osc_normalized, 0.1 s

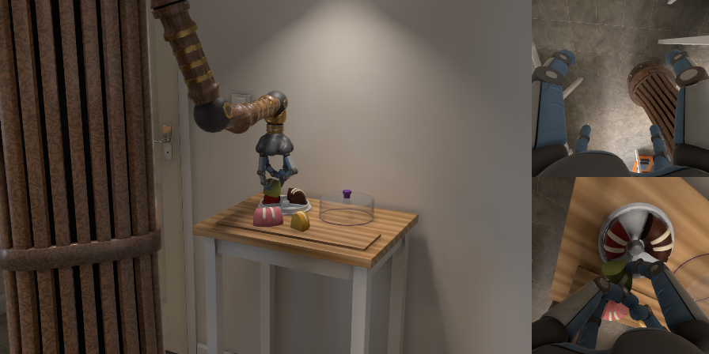R 370 -689 102, 1 2 -100, -91 -40 -1, 0, tips 0 27 140, 28 0 182, 0 34 125, -29 -1 183. L 587 -20 269, 0 0 -100, 0 -100 0, 195, tips 0 110 179, 110 0 179, 0 -110 179, -110 0 179. Camera -1621 79 670, 91 -34 -25, -35 -94 0

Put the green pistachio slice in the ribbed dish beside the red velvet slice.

[0.001, 0.000, -0.068, 0.005, 0.000, 0.007, 1.00, 0.000, 0.000, 0.000, 0.000, 0.000, 0.000, 0.000, 0.000, 0.000, 0.000, 0.000, 0.000, 0.000, 0.000, 0.000, 0.000, 0.000, 0.000, -1.00, 0.000, 0.000, 0.000, 0.000, 0.000, 0.000, 0.000, 0.000, 0.000, 0.000, 0.000, 0.000]
